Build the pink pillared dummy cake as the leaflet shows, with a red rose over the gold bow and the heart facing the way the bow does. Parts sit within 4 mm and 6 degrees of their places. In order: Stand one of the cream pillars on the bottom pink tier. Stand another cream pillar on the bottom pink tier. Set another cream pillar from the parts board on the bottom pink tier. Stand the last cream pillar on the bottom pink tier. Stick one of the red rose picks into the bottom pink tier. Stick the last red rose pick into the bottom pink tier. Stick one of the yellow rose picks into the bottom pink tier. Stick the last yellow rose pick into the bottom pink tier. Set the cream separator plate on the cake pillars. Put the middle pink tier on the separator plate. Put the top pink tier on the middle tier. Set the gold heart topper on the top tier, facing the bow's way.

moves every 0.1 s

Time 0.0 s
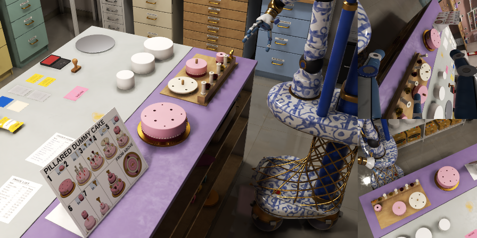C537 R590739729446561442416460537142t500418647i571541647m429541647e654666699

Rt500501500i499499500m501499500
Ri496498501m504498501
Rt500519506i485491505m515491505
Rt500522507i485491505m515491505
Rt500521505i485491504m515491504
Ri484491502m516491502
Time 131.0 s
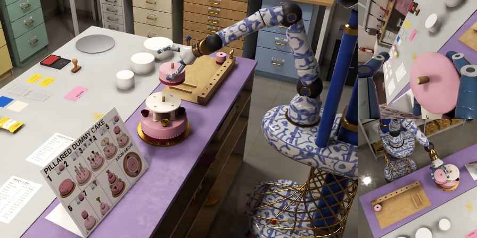C537 R484739670421557523555582485130t500428647i564536646m436536646e609673657

R484482451500495500500
R485483451500495500500m517497503
R485486453499495500500
R486493457499495501500i483497502
R488503463500496501500m518497502
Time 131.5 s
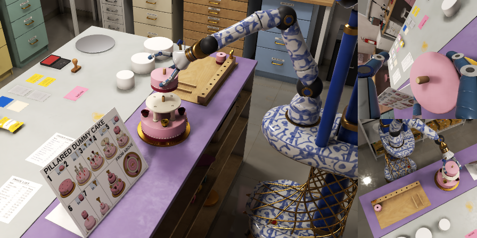C537 R476733645419557516556582489130t500428647i564536646m436536646e603675654

R492511476500497500500i482497502
R497515490
R500510499i481497503m519497503
hold
hold
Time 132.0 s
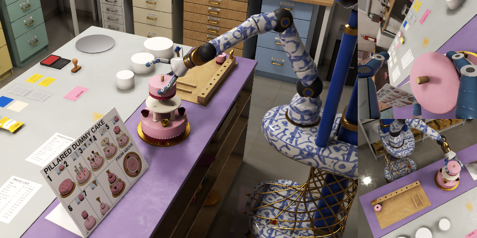C537 R475738640419557514556582490130t500428647i564536646m436536646e599677652

Ri480497503
R500500500m520497503
hold
Ri480497502m521497502
Ri479497502
hold
Rm522496502
R501500500i478496503
R502505499501500500500
R503509499501500499500i477496503
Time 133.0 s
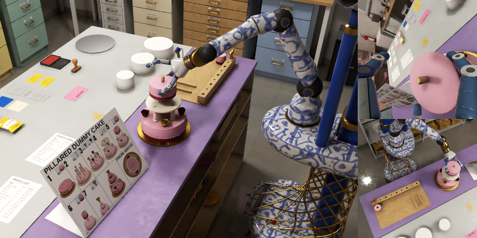C537 R475740640419557515556582491130t500428647i564537646m436536646e599677652

R502510499501500499500m523496503
R501508499
R500507499i476496503
R500505500
R500505501i475496503
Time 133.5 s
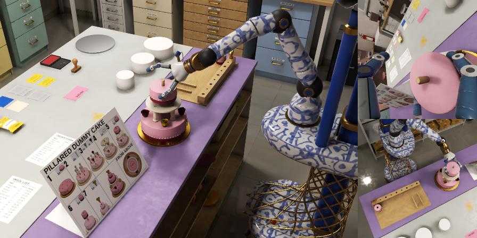C537 R475744640420558515557582491130t500428647i564536646m436537646e598677651

R501504501m524495503
R501502500
Rm525495503
R500500500i474495503
hold
Rm526495502
Ri474495502
R501500500
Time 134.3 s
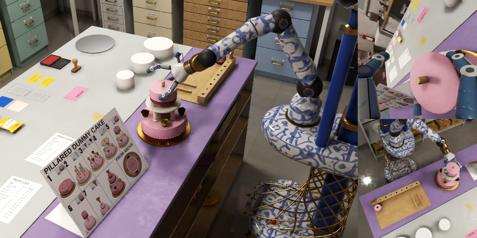C537 R475745640420558515557582491130t500428647i564536646m436537646e597678651

R500505500i473495502m527495502
R500510500
R500511500m527494502
R500510500i472495502m528494502
R500506500
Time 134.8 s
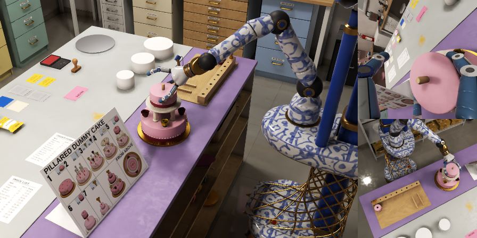C537 R475749640420558515557582491130t500428647i564536646m436536646e596679651

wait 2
Ri471495502m529495502
Ri503501501m497502501
Ri508505498m492505498
R500500500i511507496m489507496
Ri512508495m487508494
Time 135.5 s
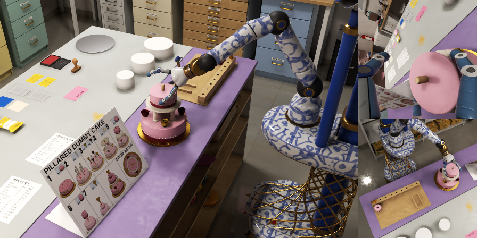C537 R475750640420558515557582491142t500428647i572541644m428540644e596679651

Ri506504498m494504498
Ri503502499m498502500
Ri502502500m499501501
Rm498502500
hold
hold
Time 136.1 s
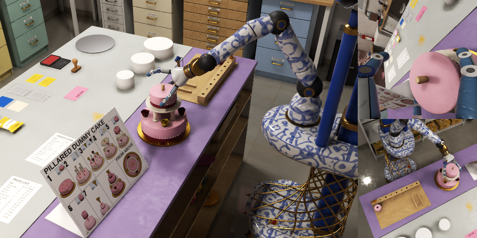C537 R475750640420558515557582491142t500428647i579546642m421545642e596679651

R503494500
R505487499
R507478499
R507472499
R506470499
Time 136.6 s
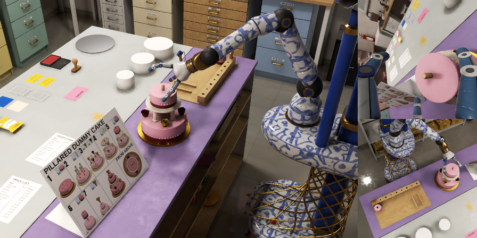C537 R478742640420558515557582491142t500428647i579546642m421546642e601676651

R504471500
R502477500
R501484500
R500493500
hold
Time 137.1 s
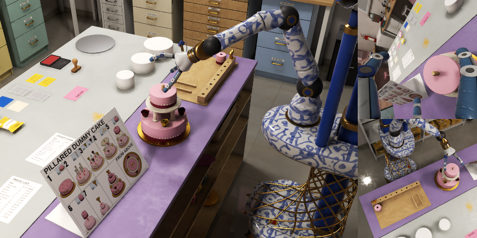C537 R479731639420558515557582491142t500428647i579546642m421546642e605674651

hold
R504500509i487492504m513493504
R509501519t500506500i482489504m518490504
R515504530499501499500m516491503
R519507538499502497500t500505500i488493501m512493501
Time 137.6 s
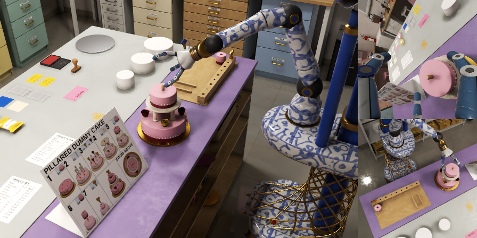C537 R483732647420558515557581491127t500432647i563536646m437537646e609672653

R522510545499503496500t500503500i489494500m511494500
R524512548498503496500t500503500i490494500m511494500
R524512548498502496500t500503500i490494500m510494500
R523512548499503495500t500505500i496497500m505497500
R523513548499503495500t500507500i496498500m504498500
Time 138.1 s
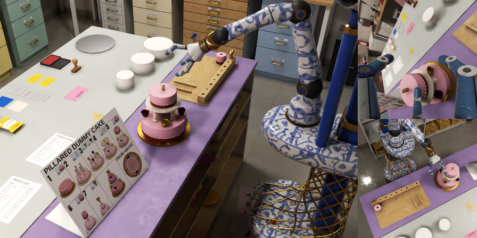C537 R495739672425564517562577486101t500438647i549528647m451528646e618670658

R524514548498503495500t500506500i499500500m501500500
R524513549498503496500i490494500m510494500e514504527
R524513549498503496500t500499500i499499500m501499500e515507532
R524513549499503496500t500503500e515509534
R524513549499503496500e515510532
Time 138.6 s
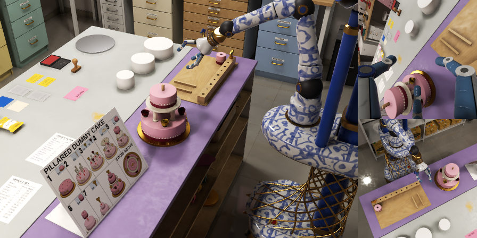C537 R509746697432570519567571480092t500443647i545526647m455526647e626673673

R524513549498503496500e514511530
R524513548498503495500
R524514548499503495500
R524514548499503496500
R524514548499503496500
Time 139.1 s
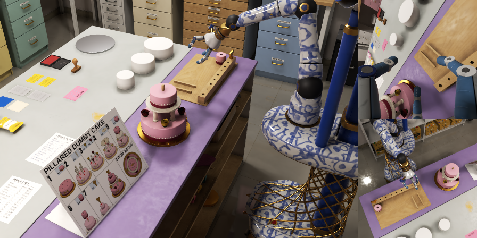C537 R522754723438576520572565474092t500446647i547527647m453527646e634680688

R524514549499504496500
R524514548498504495500
R524514547498503495500
R524514548499503496500
R524513548499503496500
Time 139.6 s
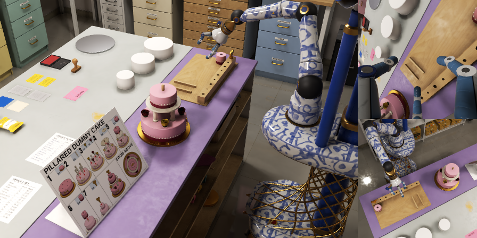C537 R535761749446581521575558468092t500446647i547527647m453527646e640690702

R524513547499503496500
R524514547499503496500
R524514547499504495500
R524514547499504495500
R524514547499503496500
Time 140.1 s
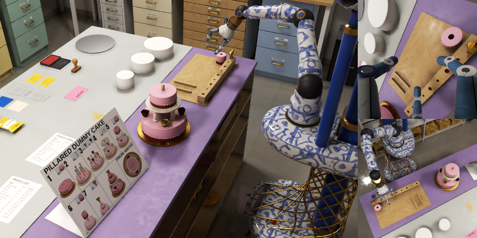C537 R548768775453586521577551462092t500446647i547527647m453527646e641703713

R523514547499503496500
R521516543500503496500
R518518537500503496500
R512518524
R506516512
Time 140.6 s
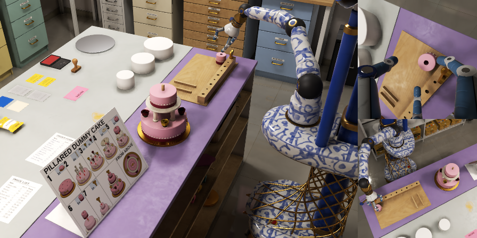C537 R558777795459589520579545458092t500446647i547527647m453527646e636718720

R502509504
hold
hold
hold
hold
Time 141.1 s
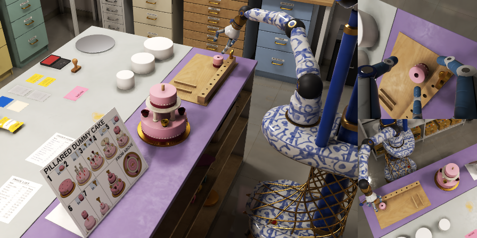C537 R559780796460589521579546458092t500446647i547527647m453527646e636719721

hold
hold
hold
R496499495
R492498489
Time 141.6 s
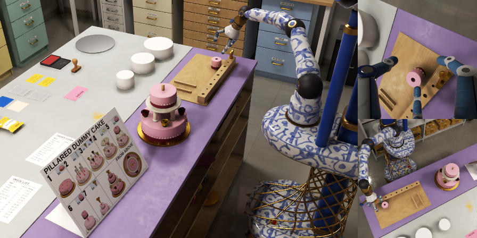C537 R558780796459589521579546458092t500446647i547527647m453527646e636718720

R488497484e497486494
R487496482500500499500e495485493
R488496485
R492498489
R496499494
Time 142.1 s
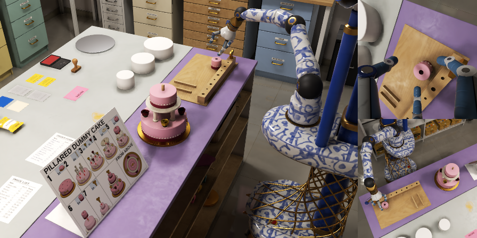C537 R553778788460589522579545458092t500446647i547527647m453527646e634712718

hold
hold
hold
hold
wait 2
R497500495
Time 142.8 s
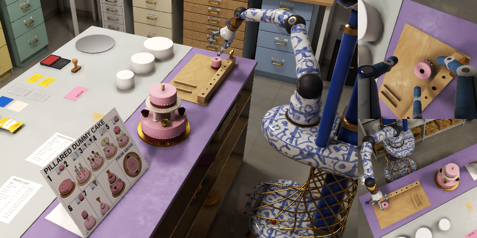C537 R552778787460589521579545458092t500446647i547527647m453527646e634712718

R494500490
R494500488500500501500
R495500490
hold
R499499498
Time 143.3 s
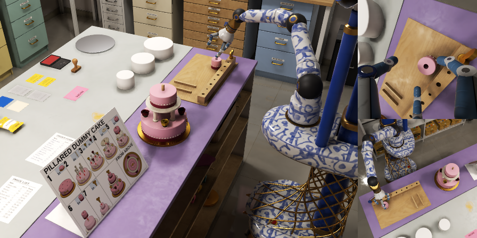C537 R550778783460589521579546458092t500446647i547527647m453527646e635709716

hold
hold
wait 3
R497508502
R494517504
R492527505
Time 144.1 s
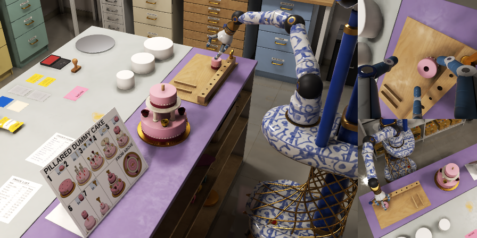C537 R548783784460589521579546458092t500446647i547527647m453527646e634712717

R493531503500500499500
R496527502
R499520501
R501510500
R500503499
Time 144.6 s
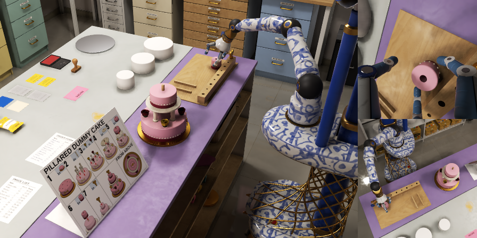C537 R547794785460589521579545458092t500446647i547527647m453527646e631718720

hold
R500500500
Rt500502500i497499500m503499500
Rt500507500i493496500m508496500
Rt500511500i490494500m511494500
Rt500511500i490494500m510494500
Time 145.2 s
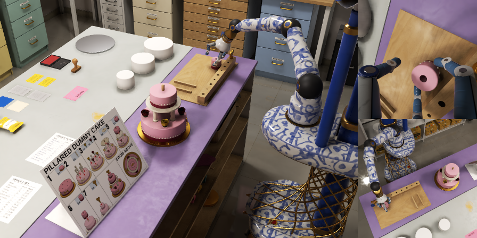C537 R547794784460589521579545458075t500454647i539523647m461523646e631718720

Rt500501500i498499500m501499500
Rt500507498i490495498m509494498
Rt500516496i480489494m520488494
Rt500525493i470483489m530483489
Rt500518495i473486490m528487490
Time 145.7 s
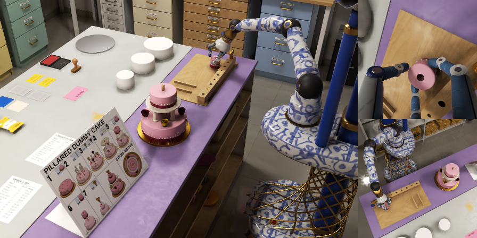C537 R547794784460589521579545458049t500474642i534513645m466512645e631718720

Rt500490503i499504501m500504501
Rt500485505i500505502m501508502
Rt500484505m501509502
Rt500495502i497505501
Rt500501500i496504500m503504500
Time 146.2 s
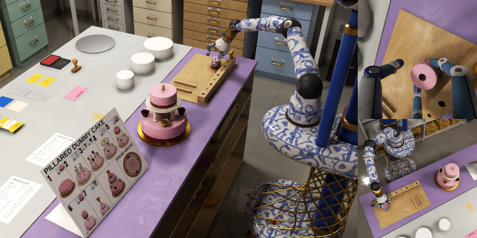C537 R547794784460589521579545458065t500459648i536520648m465520648e631718720

Rt500503499i495503499m504502499
Rt500502499
Ri495500499m505500499
Ri494500499
Ri494499499m506499499
R500498500m506498499
R500491500i493498499
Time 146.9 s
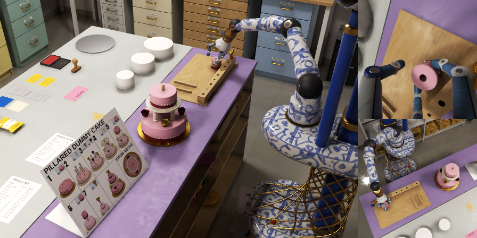C537 R547793784460589521579545458064t500462647i535521647m465521647e631718720

R500481500m507497499
R499469498i492497498
R498462496m508497498
R494460488500499500500
R489463478500497500500i492498498m509497498
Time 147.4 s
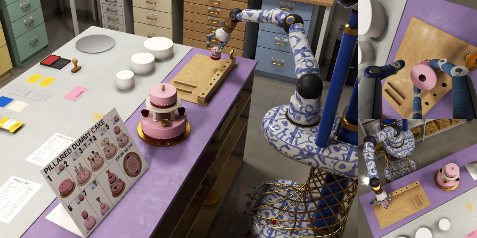C537 R545776781460589521579545459062t500462647i534519647m465519647e631710716

R485468469500497500500m509498498
R482473463499497500500i491498498m510498498
R479479458499496500500
R477482455499495500500
R478484454500495500500i490498499m511498498
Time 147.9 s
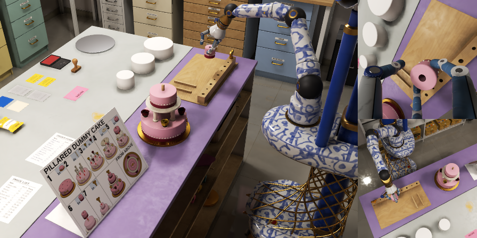C537 R534763759459589518582545465062t500462647i534519646m465519647e630699709

R478484454500495500500
R477484454499495500500i489498499
R477485454499496500500m512498498
R477484454499496500500i489498498
R477484453499495500500i488498498
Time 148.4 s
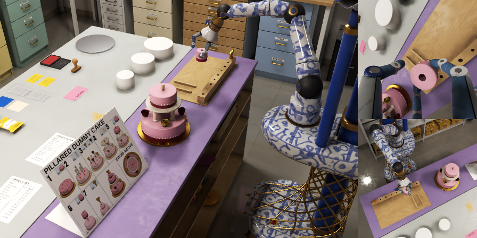C537 R522755734458589515585545471062t500462647i535519647m466519647e626690700

R478485454500495500500i488497497m512499498
R478485454500495500500m513499498e487488482
R478484454499496500500i487497497
R477485454499496500500i487498497
R477485454500495500500
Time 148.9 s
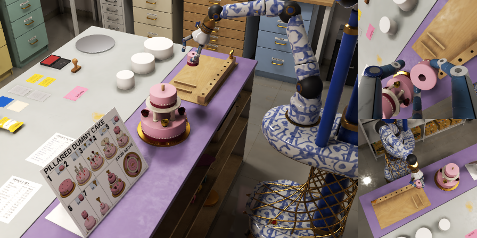C537 R510747709457589511587545478062t500462647i534518647m466519647e618685691

R478484454500495500500m514498497
R478484454500496501500i486498497
R478485454499496501500m515498497
R478486454499495500500i486499497
R477486454500495500500
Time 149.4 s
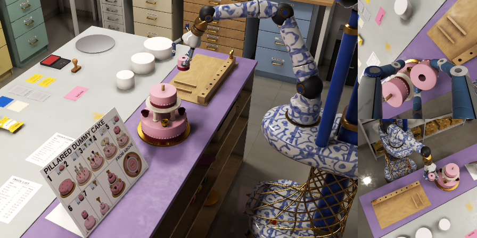C537 R498739684456589507588545486062t500462647i534519647m466519647e608684683

R477485454500496500500
R478485453500496500500i485499496m516497496
R478485454500496500500
R478485454500496501500
R478486454500495501500m517497496
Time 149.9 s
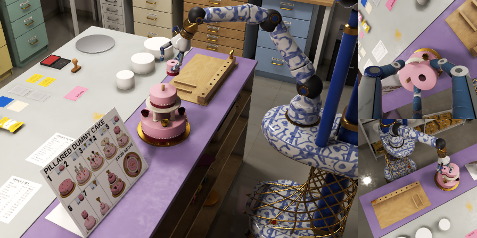C537 R486731659455589504589545493062t500462647i534519646m466519647e594687674

R478487455500495501500i484498496
R479491458500496500500
R482494463500497500500
R488500473500498501500i483498497m517497496
R493506485500499501500m518497496
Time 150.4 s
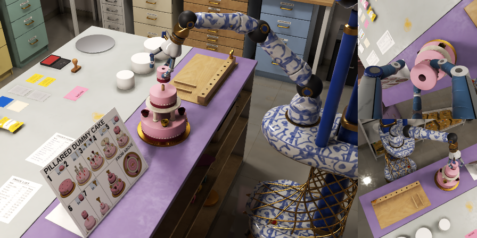C537 R476728640455589501589545498062t500462647i534519647m466519647e580693661

R497505494
Ri482498496
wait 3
Ri481498495m518497495
Rm519497495
R500500500i481497495
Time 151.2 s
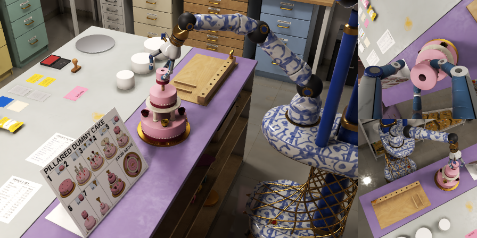C537 R476729639455589501589545498061t500462647i534519647m466519647e580694661

Ri480497495
hold
R500500500
R500505499501499499500m520497495
R499510497501499498500
R499510498i479497495
R500508500
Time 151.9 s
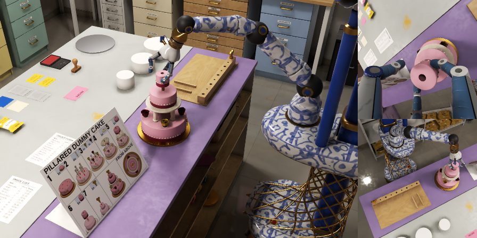C537 R475732639457590501590544499061t500462647i534519647m466519647e579695660

R501506500
R500505500i479496494
R500503500i478496494m521497494
hold
hold
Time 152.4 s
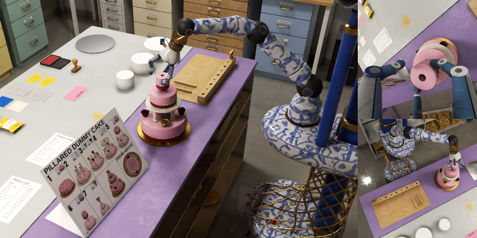C537 R476735639456590501590544499061t500462647i534519647m466519647e579695661

hold
R500505500
R500511500i477496494
R500512500m522497494
R501510500
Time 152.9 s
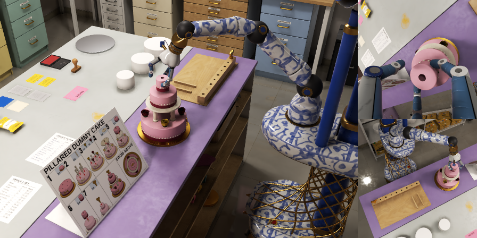C537 R476738639457590501590543499061t500462647i534519647m466519647e579695662

R500506500
hold
Ri476496493
hold
Rt500489500i501503500m497503500
Rt500487500i513508500m487507500
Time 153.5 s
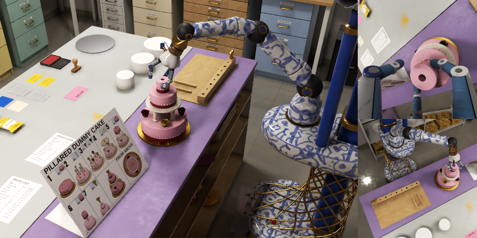C537 R476740639457590501590544499067t500457647i535520647m464520647e579695663

Ri515508501m486508501
Ri515508500m486508500
Rt500499500i504502500m496502500
Ri498499499m502499499
Ri495497499m505498499
